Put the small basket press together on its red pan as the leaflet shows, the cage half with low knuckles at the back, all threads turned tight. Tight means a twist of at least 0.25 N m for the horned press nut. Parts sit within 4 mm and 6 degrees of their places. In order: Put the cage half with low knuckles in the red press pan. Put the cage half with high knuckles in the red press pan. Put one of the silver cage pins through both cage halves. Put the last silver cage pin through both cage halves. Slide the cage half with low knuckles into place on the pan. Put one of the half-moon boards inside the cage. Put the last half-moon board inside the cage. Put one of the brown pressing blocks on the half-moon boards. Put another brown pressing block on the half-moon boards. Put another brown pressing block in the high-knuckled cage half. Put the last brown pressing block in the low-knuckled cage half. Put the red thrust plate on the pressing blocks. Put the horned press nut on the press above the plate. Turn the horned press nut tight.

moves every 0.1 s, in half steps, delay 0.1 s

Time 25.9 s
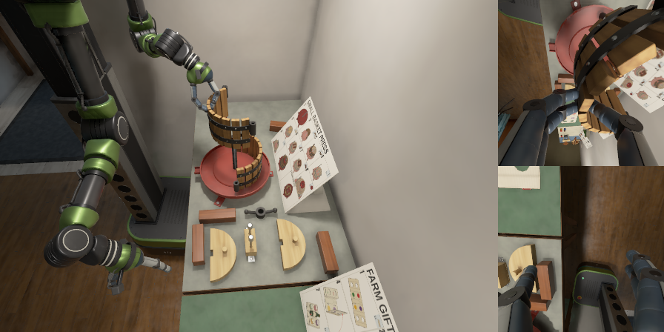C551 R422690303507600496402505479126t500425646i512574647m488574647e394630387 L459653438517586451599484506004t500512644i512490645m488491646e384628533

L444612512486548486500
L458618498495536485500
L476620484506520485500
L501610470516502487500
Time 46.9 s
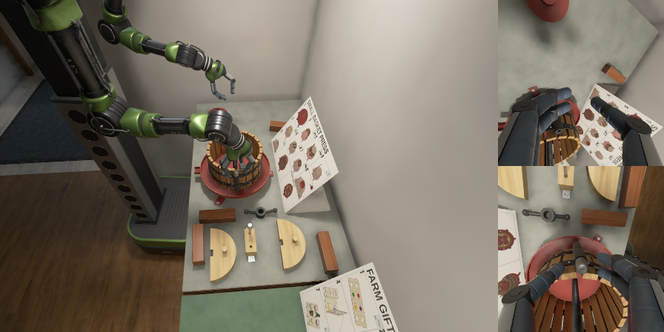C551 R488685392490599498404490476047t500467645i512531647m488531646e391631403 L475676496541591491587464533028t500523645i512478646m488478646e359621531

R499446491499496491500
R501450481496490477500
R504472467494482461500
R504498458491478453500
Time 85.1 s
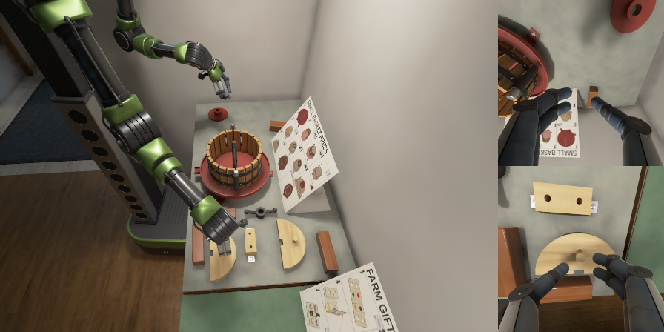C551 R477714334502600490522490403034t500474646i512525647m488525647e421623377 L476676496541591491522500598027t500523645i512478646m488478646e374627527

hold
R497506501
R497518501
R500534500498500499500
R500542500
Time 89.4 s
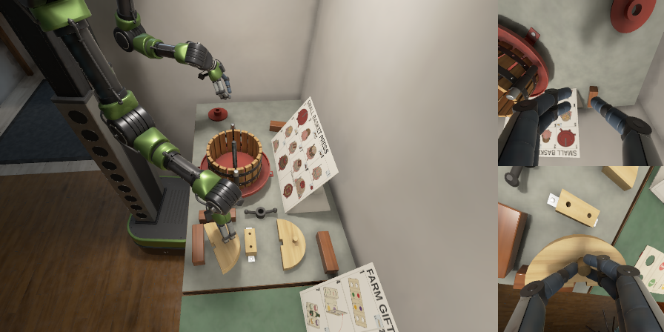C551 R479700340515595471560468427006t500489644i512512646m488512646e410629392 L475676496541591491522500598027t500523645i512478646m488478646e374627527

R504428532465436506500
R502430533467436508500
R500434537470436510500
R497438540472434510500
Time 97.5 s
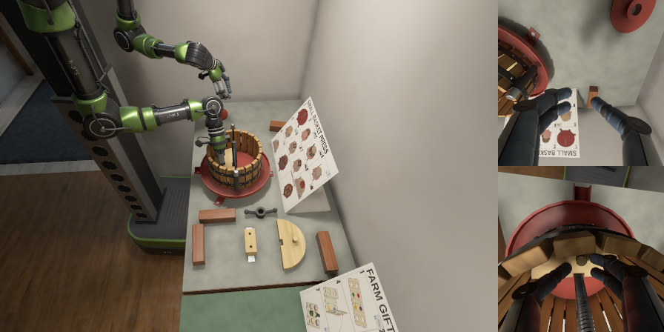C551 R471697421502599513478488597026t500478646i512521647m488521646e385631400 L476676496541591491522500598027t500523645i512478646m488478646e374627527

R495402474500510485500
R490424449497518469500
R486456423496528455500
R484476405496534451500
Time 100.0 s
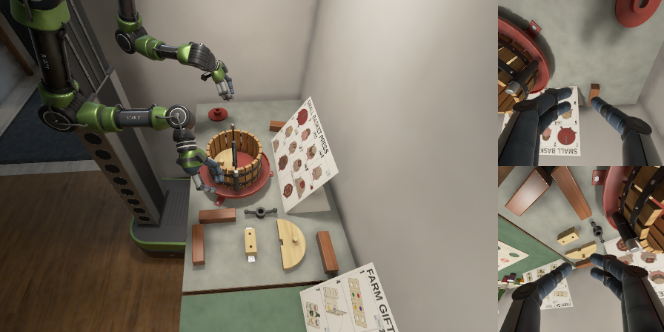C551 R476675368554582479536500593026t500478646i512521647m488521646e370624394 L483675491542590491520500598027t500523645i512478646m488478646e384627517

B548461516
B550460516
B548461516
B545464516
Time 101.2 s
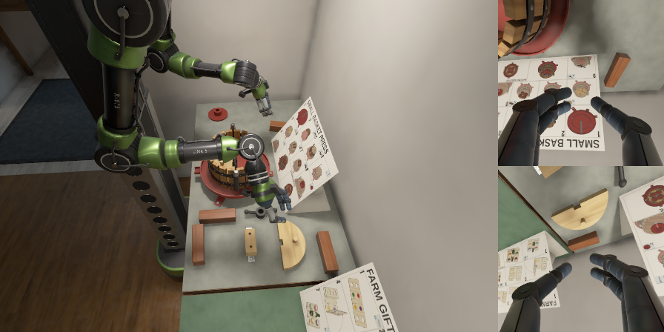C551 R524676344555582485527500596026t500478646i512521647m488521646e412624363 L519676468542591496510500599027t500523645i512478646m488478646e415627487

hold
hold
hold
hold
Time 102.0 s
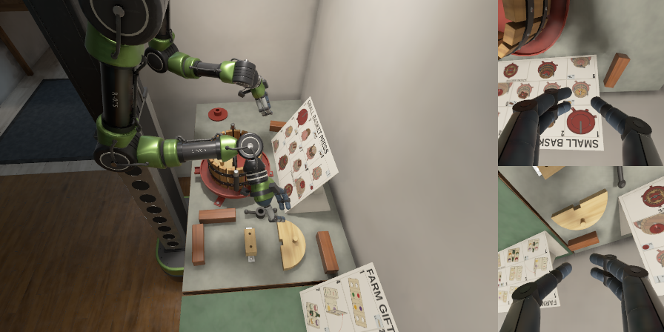C551 R524676344555582485529498596026t500478646i512521647m488521646e414624364 L520676468542591496509501600029t500524645i512477646m488478646e416627486

R515526500527540502500 L511520515484458502500t500518500i500482500m500482500
R518532499533552503500 L514526519480446503500
R518536499537558504500 L514530523476440501500i500494500m500494500
R517536500540562503500 L516532526476436501500
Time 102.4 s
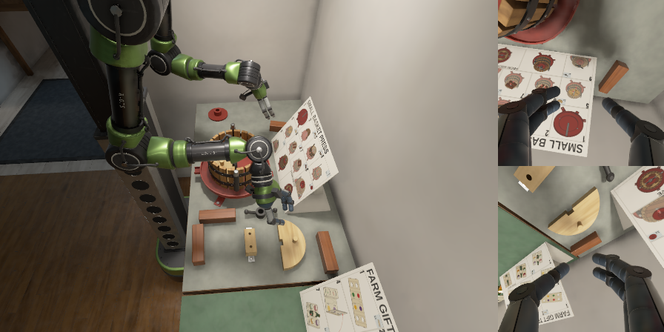C551 R527681344550585486552484584033t500474646i512525647m488525647e423628366 L522680471542591497483511598065t500542646i512460647m488460646e420629483

R517536500538564502500 L515532527476434501500
R515534500536566502500 L513532527473434502500
R515534500534566501500 L513532527474434500500
R515534500533566498500 L514532525474434500500
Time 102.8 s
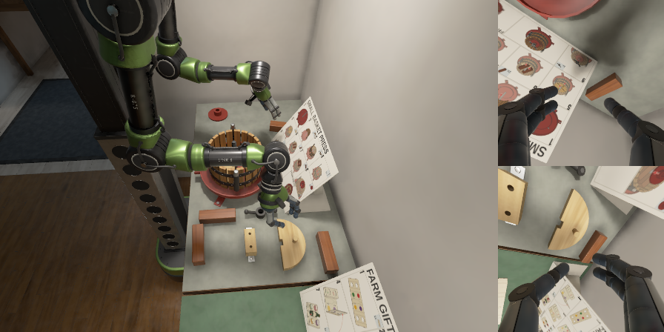C551 R530689344544589487582467547034t500474646i512525647m488525647e435630367 L525687476542591500442527577068t500543645i512458647m488458647e427630479

R513534499532566496500 L514532525477434499500
R513532499532566496500 L514532525475434498500
R511530500530568495500 L513532527475436498500
R511530500530568495500 L513532527475436497500
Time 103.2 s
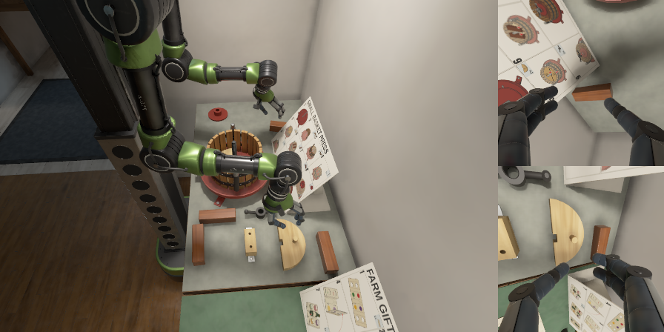C551 R533695344541590487591459503034t500474646i512525647m488525647e442631367 L528693481542591503418536543068t500543645i512458647m488458647e433631477

R511530500528568494500 L513532527475434497500
R513530499529568497500 L514532525475434497500
R513530499528568500500 L514532525475434497500
R515530500526570504500 L514532525477434497500
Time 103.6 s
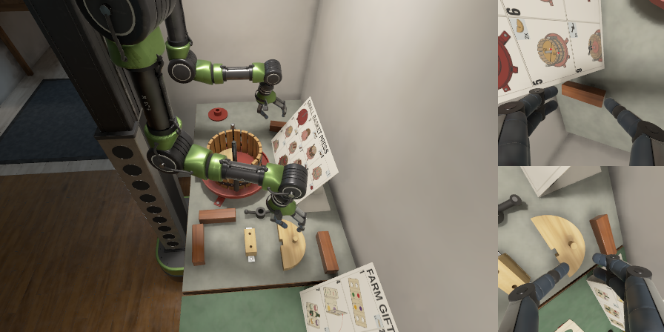C551 R535700344538591486584460464034t500474646i512525647m488525647e447631366 L530698485542591506409541507068t500543645i512458647m488458647e438631476

R513530499525570508500 L516532526477434497500
R515530500523570512500 L514532525479434498500
R513530499523568513500 L513530527479434498500
R515530500521568517500 L514530525481432499500
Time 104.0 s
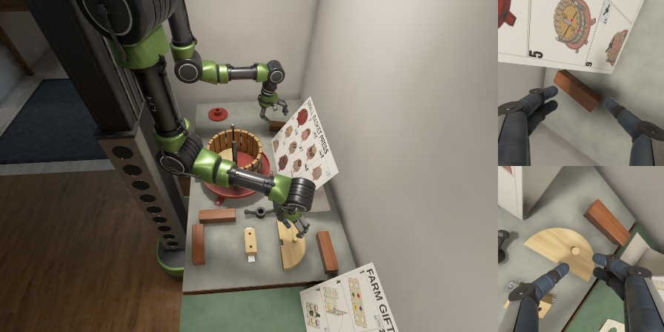C551 R538705344527595486562472427034t500474646i512525647m488525647e454631364 L533704489539591511415540465068t500543645i512458647m488458647e443631477

R515528500519568518500 L516530526481432499500
R513528499513566520500 L516532526482432501500
R511526500511560520500 L514532525485432500500
R508518501507544516500 L516532526487432501500
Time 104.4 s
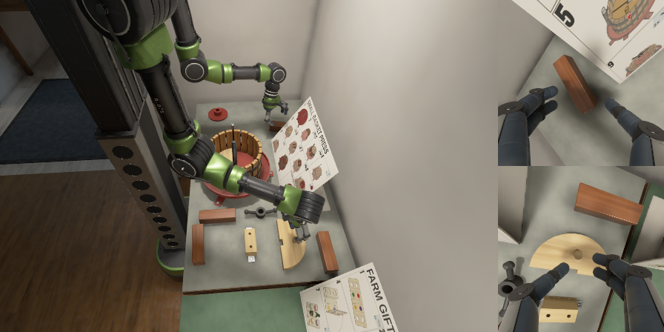C551 R540711344510599488529486405034t500474646i512525647m488525647e462630361 L536710494533593516438534429068t500543645i512458647m488458647e448631478

R506510500504530510500 L514532525489432500500
R502504501502516505500 L514528525491436501500
R500502500 L511526522494442500500
L509518516496456500500
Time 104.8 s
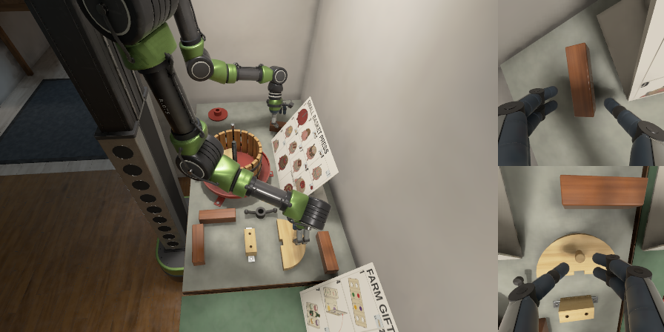C551 R542713344502599490512490401034t500474646i512525647m488525647e465629360 L539715499525594522471529409068t500543645i512458647m488458647e452630480

L504512510498470499500
L500506504498484499500
hold
hold
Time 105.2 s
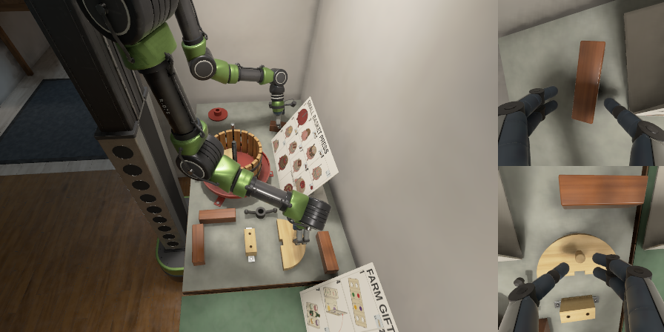C551 R542713344502599490512490401034t500474646i512525647m488525647e465629360 L540718500520595524488527404068t500543645i512458647m488458647e453630480

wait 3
L498498499
hold
hold
R498508499
R498518499500502500500
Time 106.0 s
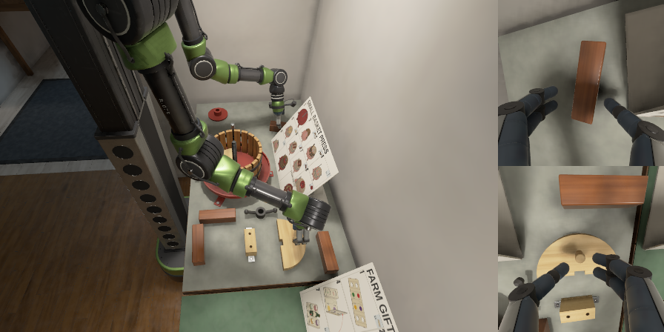C551 R541714344502599490512490401034t500474646i512525647m488525647e465629360 L540718500521595524488527404068t500543645i512458647m488458647e453630480

R498532499
R500542500
R500540500
R500530500
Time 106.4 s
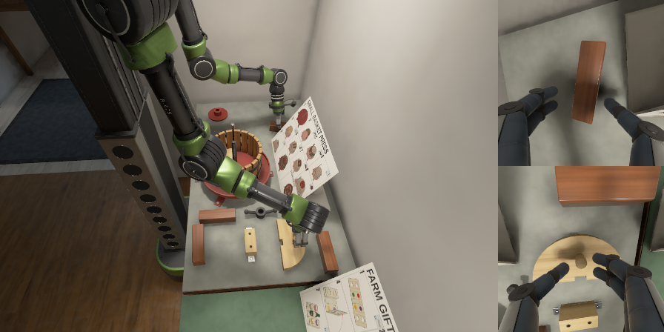C551 R542720344501599490511490401034t500474646i512525647m488525647e468629359 L540718500521595524488527404068t500543645i512458647m488458647e453630480

R497516501
R497508501
hold
hold
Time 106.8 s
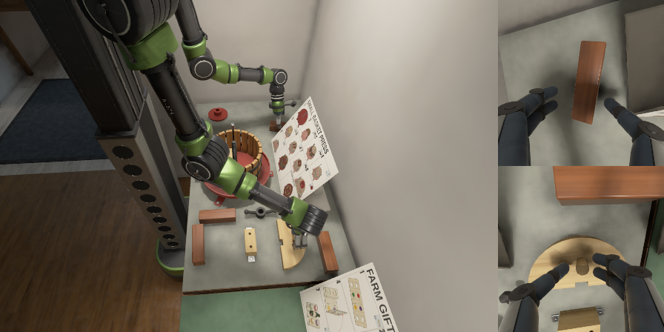C551 R542723344501599490511490401034t500474646i512525647m488525647e469628358 L540718500521595524488527404068t500543645i512458647m488458647e453630480

hold
R498500499498498499500t500506500i500494500m500495500
R498502499
Rt500506500
Rt500506500i500494500m500495500
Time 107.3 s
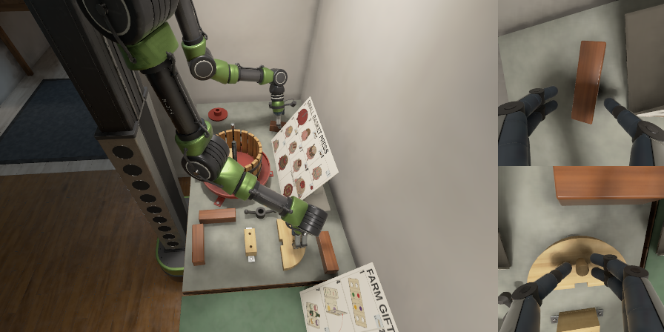C551 R542723344502599489512489401023t500480646i512520647m488520647e469628358 L540718500521595524488527404068t500543645i512458647m488458647e453630480

Rt500506500i500494500m500495500
Rt500506500i500494500m500495500
Rt500506500i500494500m500495500
Rt500501499i500494499m500495500
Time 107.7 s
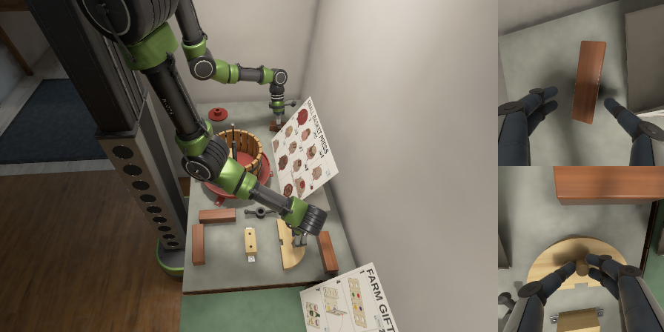C551 R542723344502599489512489401012t500485646i512513647m488515647e469628359 L540718500521595524488527404068t500543645i512458647m488458647e453630480

Ri500494500m500495500
Rt500508497i500495498m500495498
Rt500522490i500487494m500487494
Rt500532482i500479489m500478489
Rt500533479i500476487m500474486
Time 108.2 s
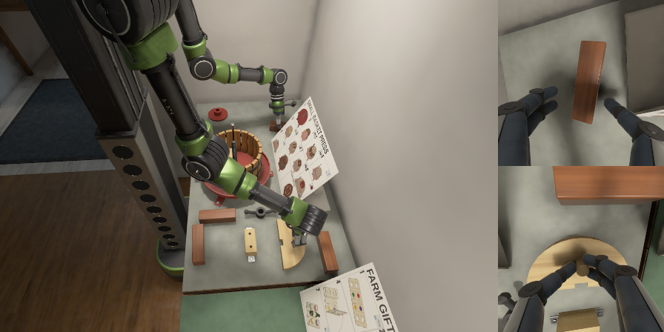C551 R541724344502599489512489401007t500488645i512510646m488514647e469628358 L540718500521595524488527404068t500543645i512458647m488458647e453630480

Rt500531480m500473486
Rt500530482i500480489
Rt500525486i500485492m500475488
Rt500521489i500489495m500479490
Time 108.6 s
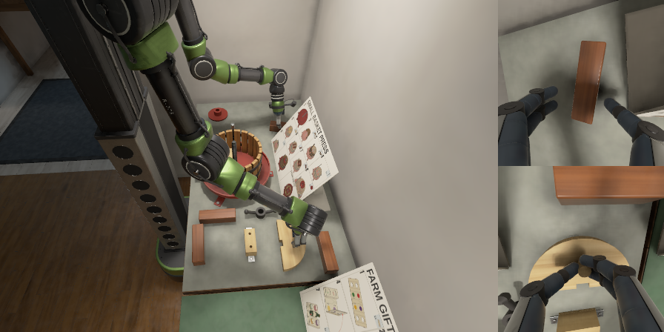C551 R541723344502599489512489401005t500489644i512507645m488515647e469628359 L540718500521595524488527404068t500543645i512458647m488458647e453630480

hold
R497496501m500478490
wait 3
Rt500511496i500494498m500488496
Rt500499500i500499500m500499500
Rt500499500i500501500m500501500
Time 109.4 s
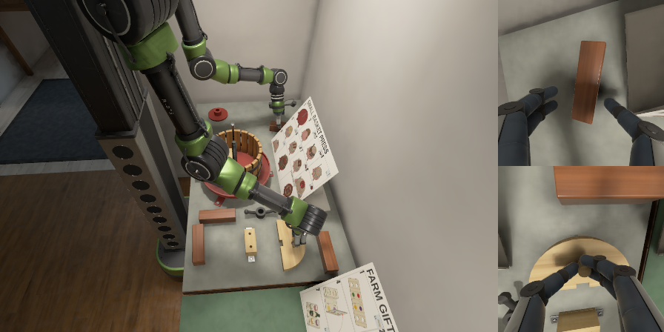C551 R541723344502599489512489401006t500488645i512507646m488516647e469628359 L540718500521595524488527404068t500543645i512458647m488458647e453630480

Rt500498500i500503500m500503500
Rt500497499i500504499m500503499
Rt500493500i500512500m500506499
Rt500492500i500514500m500506499
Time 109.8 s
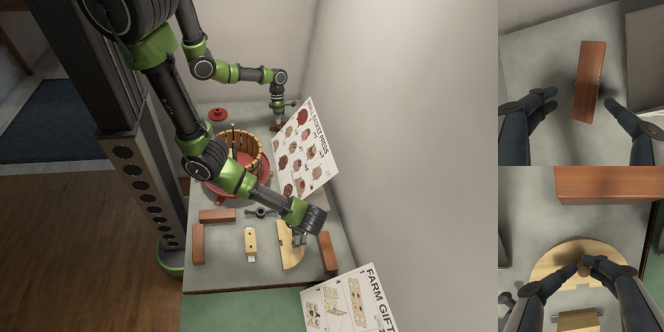C551 R541723344502599489512489401014t500484644i512511645m488520647e469628359 L540718500521595524488527404068t500543645i512458647m488458647e453630480

Rt500494501i500512501m500503500
Ri500505501m500499500
hold
hold
Rt500499500
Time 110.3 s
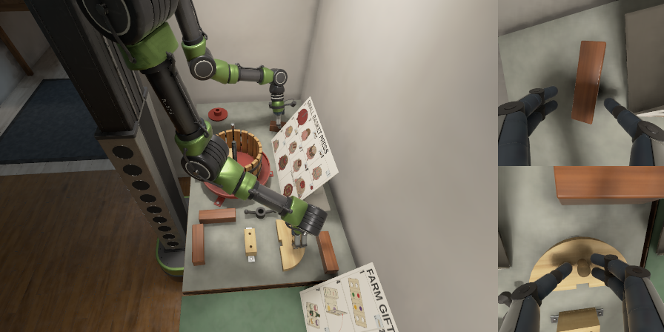C551 R541723344502599489512489401026t500478645i512522646m488521646e469628359 L540718500521595524488527404068t500543645i512458647m488458647e453630480

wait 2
R496500499t500504500i500496500m500496500
R494502500503500499500
Ri500496500m500496500
R494500500t500504500i500496500m500496500
Rt500504500i500496500m500496500
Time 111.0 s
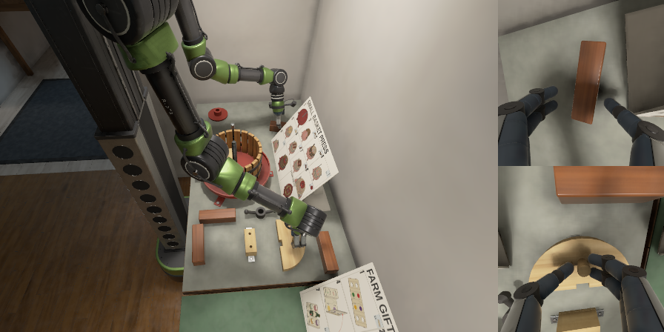C551 R541724344502599490512490401019t500482645i512518646m488518646e469628359 L540718500521595524488527404068t500543645i512458647m488458647e453630480

Rt500504500i500496500m500495500
Rt500504500i500496500m500495500
Rt500504500i500496500m500501500
Rt500501500i500499500m500499500
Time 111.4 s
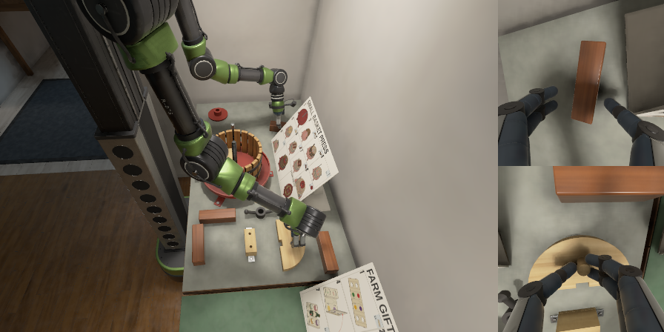C551 R541723344502600490512490401012t500486646i512514647m488515647e469628359 L540718500521595524488527404068t500543645i512458647m488458647e453630480

Rt500512494i500491496m500489495
Rt500521488i500483492m500480491
Rt500522488i500482492m500480491
Ri500482492
R500494500
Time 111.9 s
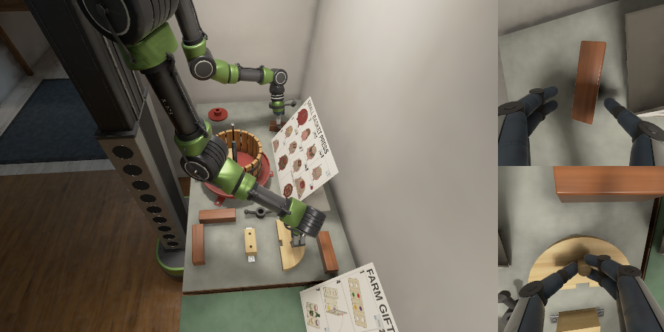C551 R541724344502600490512490401007t500489644i512513646m488513646e469628359 L540718500521595524488527404068t500543645i512458647m488458647e453630480

R500484500
R499466502497500501500
R497438501
R497410503
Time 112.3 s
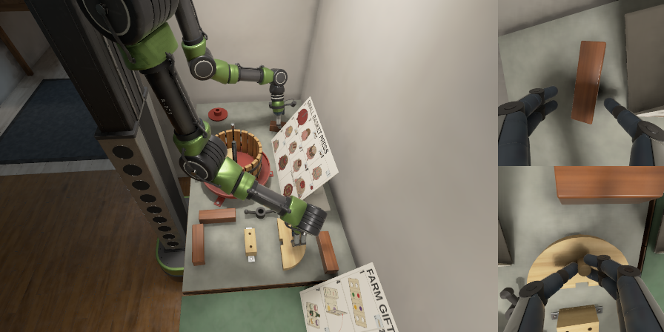C551 R541717344502599489512489401007t500489644i512512646m488513646e466629360 L540718500520595524488527404068t500543645i512458647m488458647e453630480

R498386510t500521489i500482492m500480491
R495374517499502502500t500524486i500479490m500478489
R494370532499504502500t500527484i500477488m500475488
R492376546499504504500t500528483i500476488m500474487
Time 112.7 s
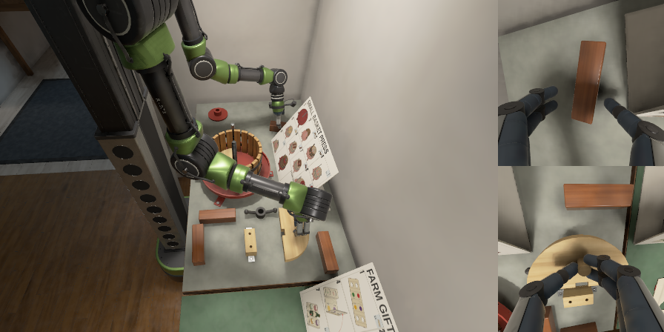C551 R540698346502599489511489401006t500489643i512512646m488513646e460630362 L540718500521595524488527404068t500543645i512458647m488458647e453630480

R490390569498506506500
R488408588496508505500
R485434608496510505500
R482454620496510505500
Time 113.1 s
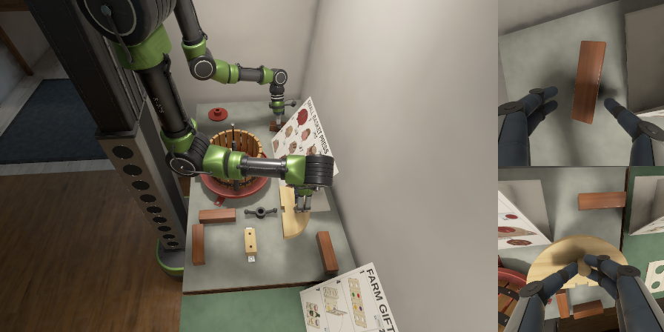C551 R539681361498599486507487401006t500489643i512512645m488513646e456631365 L540718500520595524488527404068t500543645i512458647m488458647e453630480

R481466628496508505500
R480472630496504505500
R478470629495500502500
R476468628496496499500
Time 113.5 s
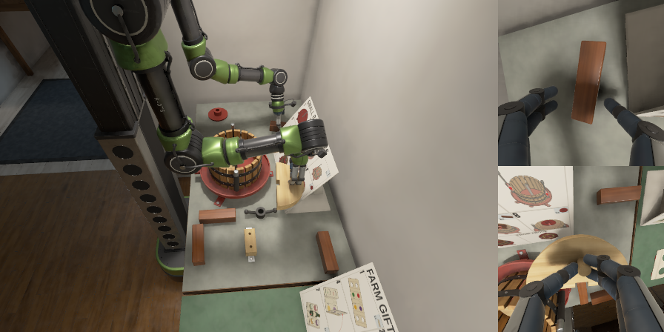C551 R536676383495598483505483402006t500489643i512512645m488513646e454631367 L540718500521595524488527404068t500543645i512458647m488458647e453630480

R469464626495488496500
R460464622496482494500
R442472612498482495500
R422486602501486498500
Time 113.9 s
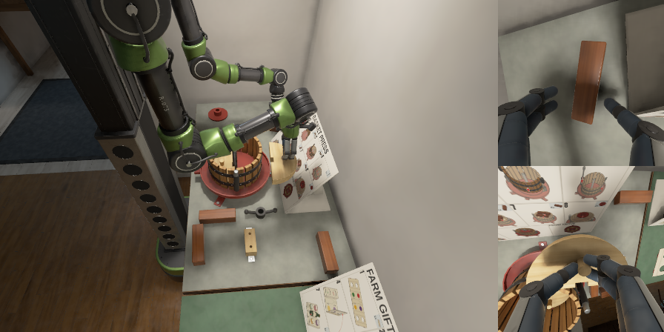C551 R530670405500598479512479403006t500489643i512512645m488513646e453631368 L540718500520595524488527404068t500543645i512458647m488458647e453630480

R406502589504492501500
R398514578505496504500 L499498497
R399522565506500507500
R406524553507502509500
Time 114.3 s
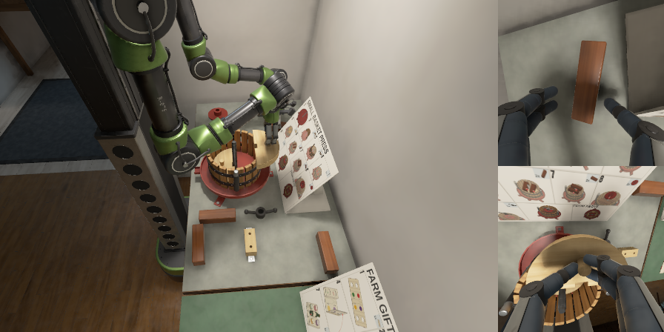C551 R511672421498598481516481403006t500489643i512512645m488513646e447631365 L540718500521595524488527404068t500543645i512458647m488458647e453630480

R427520537
R450514523505502504500
R473508513503502503500
R487504506
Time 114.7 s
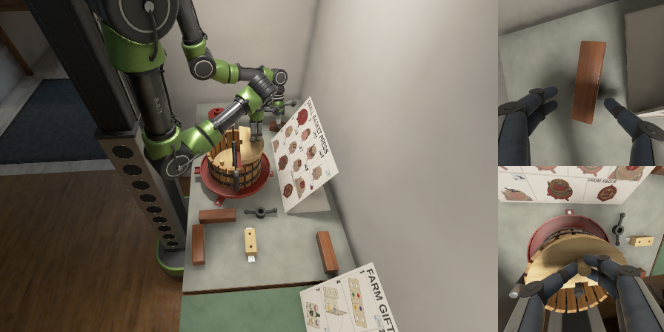C551 R503674425496598483515484402006t500489643i512512645m488513646e443631362 L540718500521595524488527404068t500543645i512458647m488458647e453630480

R495500502
hold
hold
Rt500527484
hold
R497498497
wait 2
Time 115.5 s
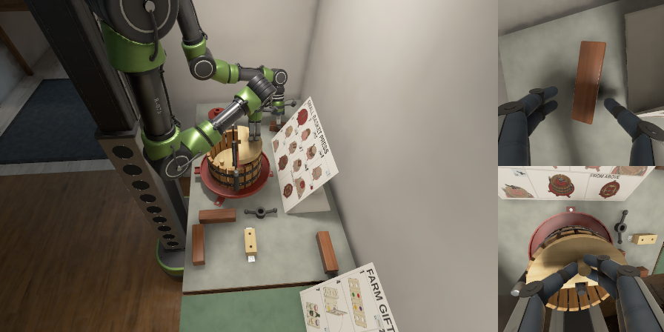C551 R502675426495599484515484402006t500489643i512512645m488513646e443631361 L540718500521595524488527404068t500543645i512458647m488458647e453630480

R498498499
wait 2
R491500501501498498500
R485502500503498497500
R478508500503496497500
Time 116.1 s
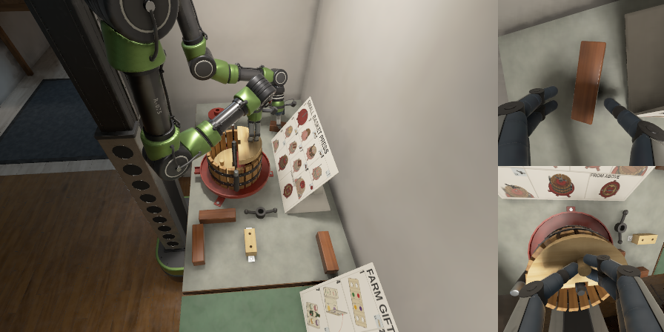C551 R501675426496599485516485402006t500489643i512512645m488513646e442631361 L540718500521595524488527404068t500543645i512458647m488458647e453630480

R478512500505496498500
R483520500
R492526499
R496538499
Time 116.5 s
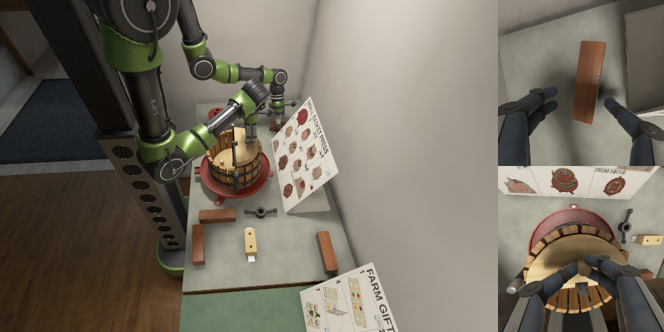C551 R498679426497599486517487402006t500489643i512512645m488513646e440630358 L540718500521595524488527404068t500543645i512458647m488458647e453630480

R498548499
R498562499
R498570499
R498574499
